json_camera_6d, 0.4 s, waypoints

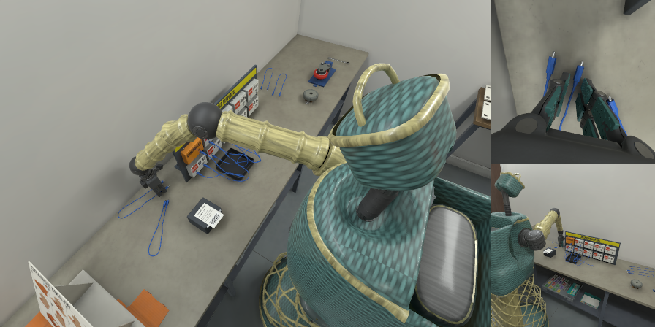R -443 137 1274, 9 56 83, 67 58 -46, 23. Base. Camera 1912, -4 -59 -81
{"arm": {"position": [-0.443, 0.137, 1.274], "rotation": [0.733, -0.599, 0.323, 0.674, 0.575, -0.463], "gripper": 0.023}, "base": [0.000, 0.000, 0.000]}

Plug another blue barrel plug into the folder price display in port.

{"arm": {"position": [-0.443, 0.140, 1.278], "rotation": [0.725, -0.604, 0.332, 0.684, 0.571, -0.454], "gripper": 0.023}, "base": [0.000, 0.000, 0.000]}
